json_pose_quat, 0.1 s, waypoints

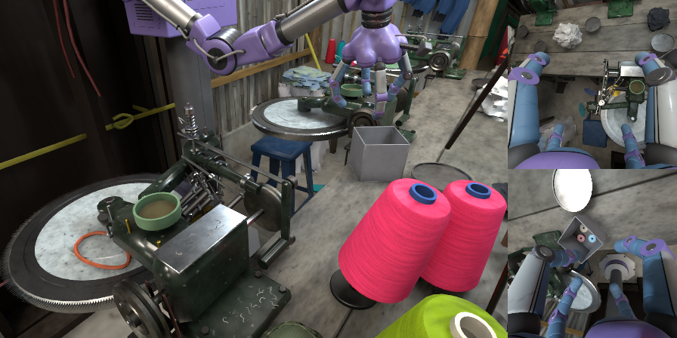R 693 -64 998, 2 26 -96, -86 -49 -15, 90, tips 0 -42 179, 67 0 179, 0 67 179, -42 0 179. L 474 416 1282, 54 20 -82, 62 -75 23, 195, tips 0 110 179, 110 0 179, 0 -110 179, -110 0 179. Camera 895 -852 1260, -50 70 -52, 82 57 -3
{"right": {"position": [0.693, -0.064, 0.998], "rotation": [0.119, -0.861, 0.491, 0.058], "gripper": 0.090, "thumb": [0.000, -0.042, 0.179], "index": [0.067, 0.000, 0.179], "middle": [0.000, 0.067, 0.179], "ring": [-0.042, 0.000, 0.179]}, "left": {"position": [0.474, 0.416, 1.282], "rotation": [0.009, 0.886, 0.353, 0.301], "gripper": 0.195, "thumb": [0.000, 0.110, 0.179], "index": [0.110, 0.000, 0.179], "middle": [0.000, -0.110, 0.179], "ring": [-0.110, 0.000, 0.179]}}

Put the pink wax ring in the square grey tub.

{"done": true}
